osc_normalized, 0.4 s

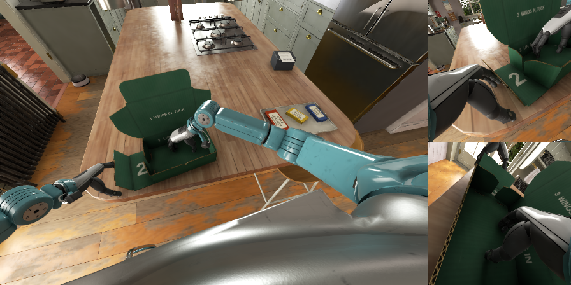R 466 -11 937, -1 0 -100, 39 92 0, 63, tips 15 8 124, 21 91 125, 4 81 124. L 399 234 946, -8 -48 -87, -99 13 2, 76, tips 15 -1 124, 20 -93 125, 4 -92 125. Base. Head -18 55. Camera 99 -22 1476, 55 -18 -82, -31 -95 0

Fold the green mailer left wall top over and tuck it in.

[0.000, 0.000, 0.000, 0.000, 0.000, 0.000, -0.01, 0.000, 0.000, 0.000, 0.000, 0.000, 0.000, 0.000, 0.000, 0.000, 0.032, -0.173, 0.281, 0.096, -0.008, -0.003, -0.58, 0.000, 0.000, 0.000, 0.000, 0.000, 0.000, 0.000, 0.000, 0.000, 0.000, 0.000, 0.000, 0.000, 0.000]
